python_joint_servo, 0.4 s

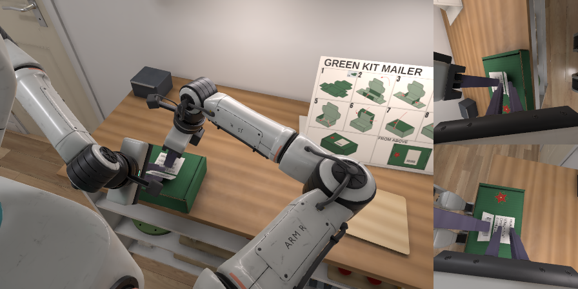R joints 88 33 -85 103 -83 74 -22, 443 -26 86, 0 37 -93, 100 1 1, 22. L joints 112 3 -104 125 -109 86 35, 379 -20 98, 57 0 -82, -82 -1 -57, 14. Torso joints 286. Base. Camera 57 -288 647, 63 21 -75, 31 -95 0
right.servo_j([1.532, 0.585, -1.476, 1.802, -1.453, 1.292, -0.380])
right.gripper.move(0.022)
left.servo_j([1.948, 0.050, -1.818, 2.176, -1.908, 1.497, 0.604])
left.gripper.move(0.014)
torso.move(0.286)
base.move(0.000, 0.000, 0.000)

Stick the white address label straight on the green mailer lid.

right.servo_j([1.539, 0.584, -1.468, 1.805, -1.438, 1.301, -0.376])
right.gripper.move(0.062)
left.servo_j([2.014, 0.196, -1.707, 2.245, -1.746, 1.500, 0.422])
left.gripper.move(0.054)
torso.move(0.289)
